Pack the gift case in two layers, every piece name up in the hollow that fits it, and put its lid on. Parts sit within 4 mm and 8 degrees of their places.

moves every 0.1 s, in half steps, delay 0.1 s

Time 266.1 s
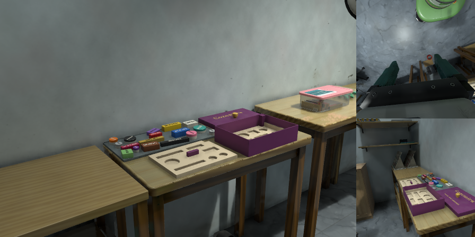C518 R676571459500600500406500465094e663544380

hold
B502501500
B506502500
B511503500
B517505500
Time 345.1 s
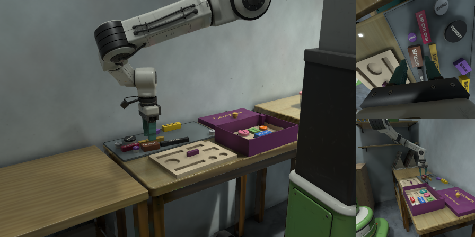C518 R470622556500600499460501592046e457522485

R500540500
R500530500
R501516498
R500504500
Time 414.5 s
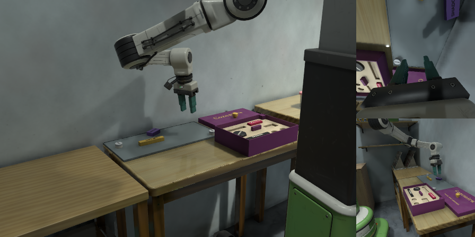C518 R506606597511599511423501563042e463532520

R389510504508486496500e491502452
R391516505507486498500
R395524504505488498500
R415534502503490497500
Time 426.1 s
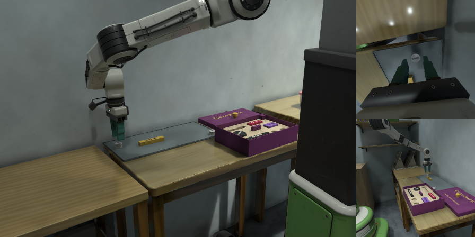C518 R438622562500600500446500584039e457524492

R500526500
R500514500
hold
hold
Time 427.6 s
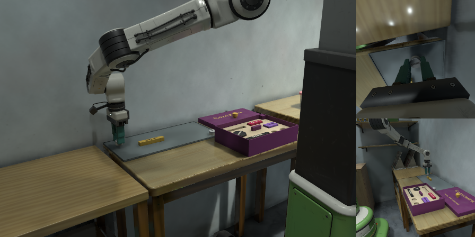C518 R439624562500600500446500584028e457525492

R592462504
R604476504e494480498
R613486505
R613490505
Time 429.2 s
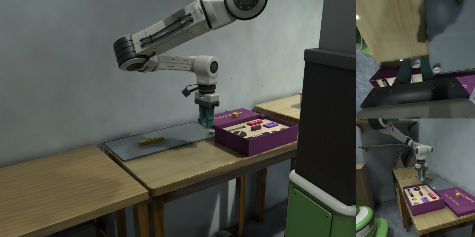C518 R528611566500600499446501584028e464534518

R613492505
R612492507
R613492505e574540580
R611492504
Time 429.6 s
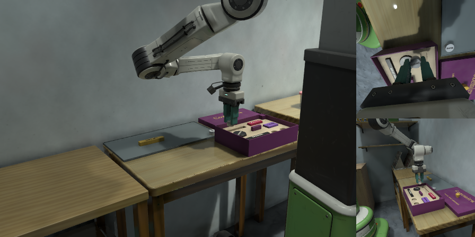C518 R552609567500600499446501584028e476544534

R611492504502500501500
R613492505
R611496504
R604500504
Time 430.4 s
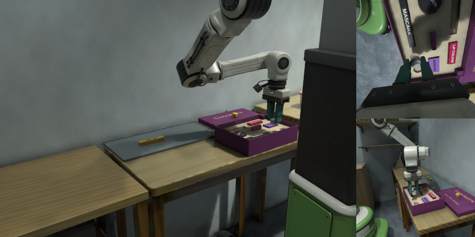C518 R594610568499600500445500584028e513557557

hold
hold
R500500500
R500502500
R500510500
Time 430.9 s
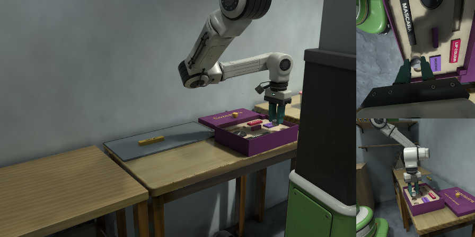C518 R594611568500600500446500584028e512557557

R500520500
R501528498
R501530498e501504496
R500526500
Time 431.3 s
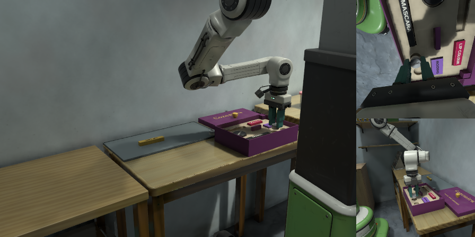C518 R594615568500600500446500584028e513558556

R499520502
R500516500
R500512500
hold
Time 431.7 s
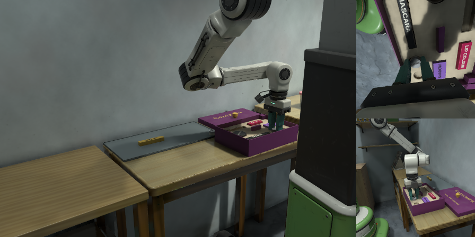C518 R594620568500600500446500584028e513559555

hold
hold
R500500500498500499507
hold
R500498500500500500500
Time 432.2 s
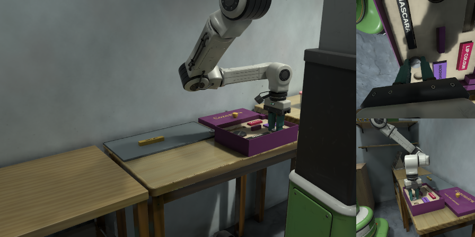C518 R594620568500600499445501584028e513559555

hold
R500488500
R500468500
R485452501
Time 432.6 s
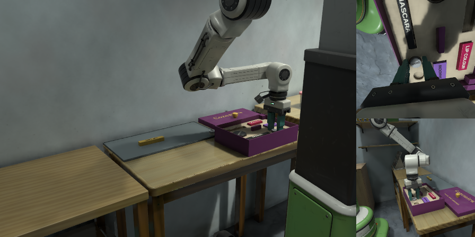C518 R594619568500600499446501584035e513559555

R460448501
R432454502
R411470501
R398484501500502500500
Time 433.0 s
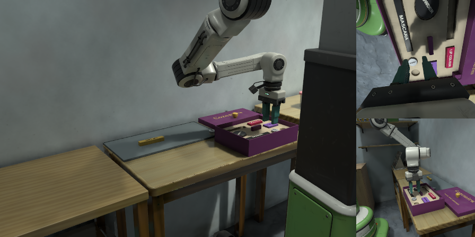C518 R584608569500600500445500584035e500553552

R394496502e407462451
R394502502
R394506502
R394506502499502502500
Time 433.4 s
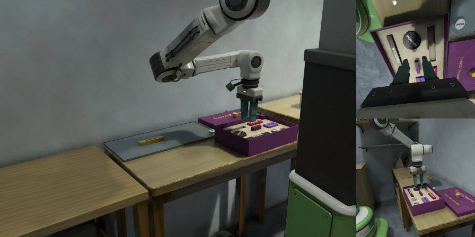C518 R562608569500600500446500584035e481546540

R391506503
R393504504
R394506502
R394506502500502500500
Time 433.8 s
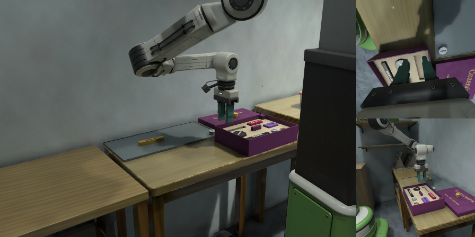C518 R541609570500600500447500585035e471539529

R394506502
R393506503
R393506503
R394506502
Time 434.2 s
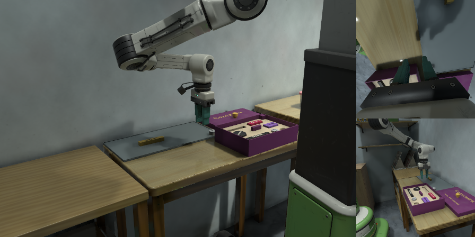C518 R516611571500600500448500585035e460529511

R394506502500502500500e481466451
R391504503e485468459
R393504503e488476462
R396508502e492484468
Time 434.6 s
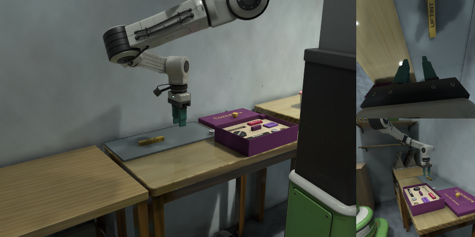C518 R496612571500600499449500586035e457524504

R396510502
R411516501
R439524500500502500500
R468524500
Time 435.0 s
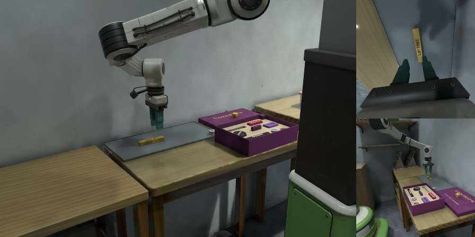C518 R474614571500600499449500586035e456522498

R487512500
hold
hold
R500524500502500501492
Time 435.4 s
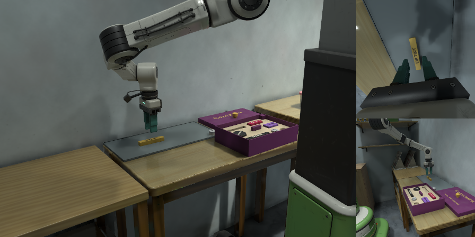C518 R470617572500600499449501586035e457524498

R498548499
R501554498
R500544500
R500526500
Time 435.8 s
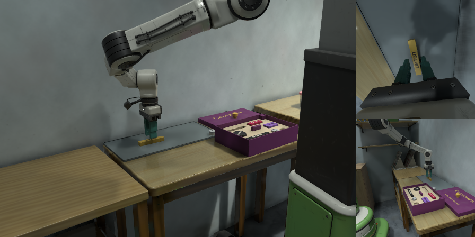C518 R470625571500600500449500586027e459529498

hold
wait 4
R500498500500500500487
hold
hold
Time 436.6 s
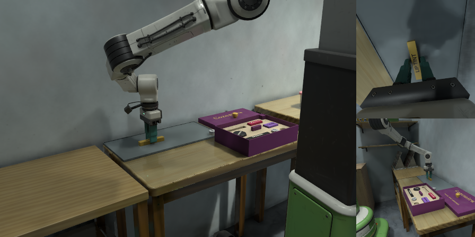C518 R470628571500600500449500586027e459531499

hold
hold
hold
R502488501e494486504
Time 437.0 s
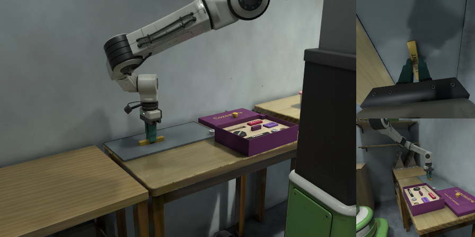C518 R470628571500600500449500586017e459531499

R506468500
R525450502
R553442506
R582450507498498499500
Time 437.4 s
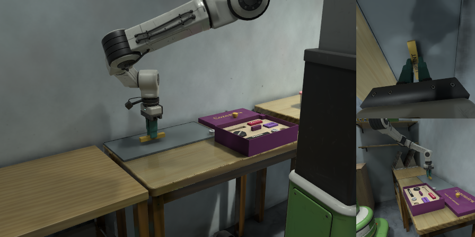C518 R472622572500600500449500586017e458527499

R600464509
R609476508
R613484509500498500500e508510549
R613486509
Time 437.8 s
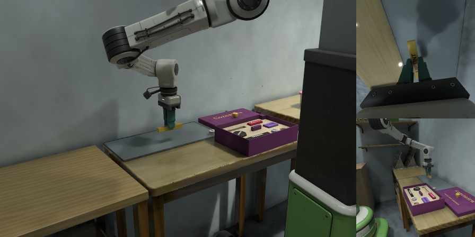C518 R495614573500600500448500586017e458526507

R613486509500498500500
R613486509
R613486509500498500500
R613486509
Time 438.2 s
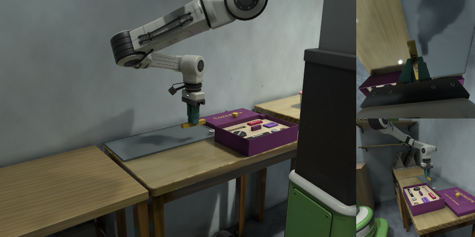C518 R516611575500600500447500585017e462530517

R613486509500498500500
R613488509
R611490510e557530579
R595500507501498498500e556526566
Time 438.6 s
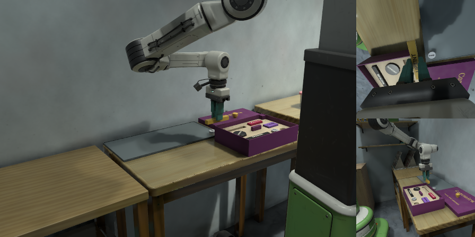C518 R540608577499600500446500584017e471537533

R568514504
R539516503
R516508501
hold
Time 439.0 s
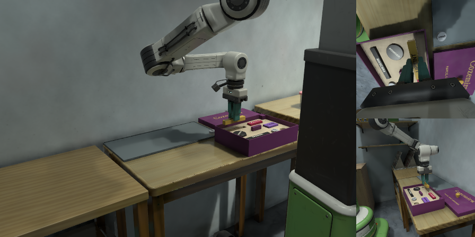C518 R555610578500600500445500584017e481542543

R500500500
hold
R500506500
R498516499
R498524499
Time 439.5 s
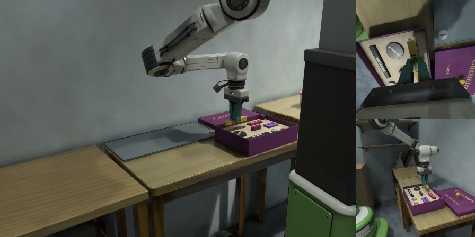C518 R556611578500600500445500584017e481543543

R500528500
R500528500
R500524500
R500518500
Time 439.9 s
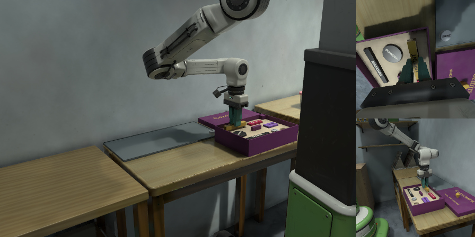C518 R556617578500600500445500584017e482545542

R501512498
R501508498
hold
R500500500
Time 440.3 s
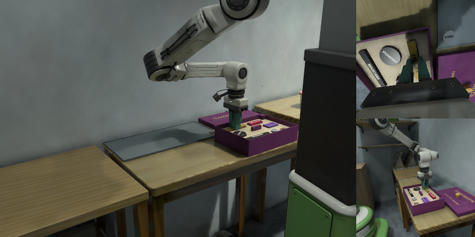C518 R556620578500600500445500584017e483546541

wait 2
R500500500498500499521
hold
R500498500500500500500
hold
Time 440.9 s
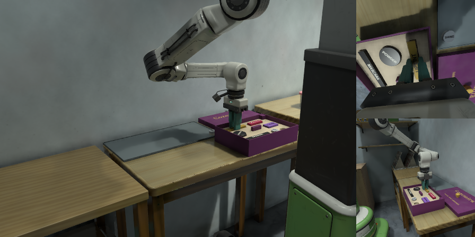C518 R556620578500600499445501584017e483547541

hold
R500500500
hold
hold
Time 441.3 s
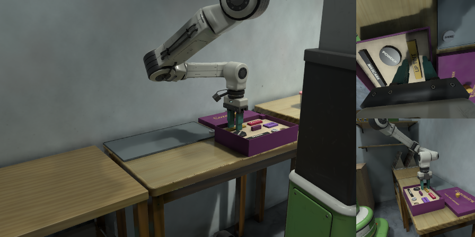C518 R556620578500600500445500584038e483546541

R500488500
R503468499
R500442500
R499418502
